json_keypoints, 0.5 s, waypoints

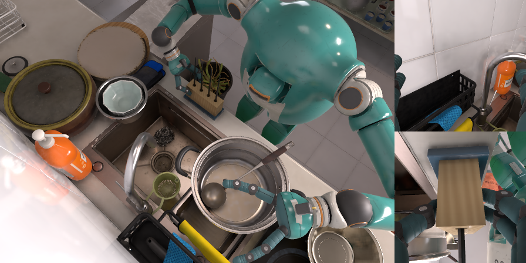R 271 -223 273, -11 67 -73, -99 -16 0, 38, tips 0 -27 145, 12 28 146, -12 28 146. L 577 260 651, 82 -57 -7, -57 -82 -3, 126, tips 0 75 145, 12 -74 147, -12 -74 147. Base. Camera 701 257 1228, -30 -30 -91, -76 64 4
{"right": {"points": [284.4, -303.5, 360.9, 299.7, -217.7, 273.4, 242.5, -227.3, 273.3], "thumb": [0.0, -27.4, 145.0], "index": [11.5, 27.7, 146.3], "middle": [-11.5, 27.7, 146.4]}, "left": {"points": [478.8, 328.7, 659.1, 535.2, 200.5, 648.3, 619.0, 320.1, 653.3], "thumb": [0.0, 75.1, 145.4], "index": [11.5, -74.1, 146.5], "middle": [-11.5, -74.1, 146.5]}, "base": [0.0, 0.0, 0.000]}

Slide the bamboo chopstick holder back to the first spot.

{"right": {"points": [291.9, -345.0, 362.0, 299.8, -260.7, 274.4, 257.4, -267.8, 274.2], "thumb": [0.0, -4.0, 136.3], "index": [11.5, 9.7, 140.6], "middle": [-11.5, 9.7, 140.8]}, "left": {"points": [478.8, 328.7, 659.3, 535.2, 200.4, 648.5, 618.9, 320.1, 653.6]}, "base": [0.0, -0.1, 0.000]}
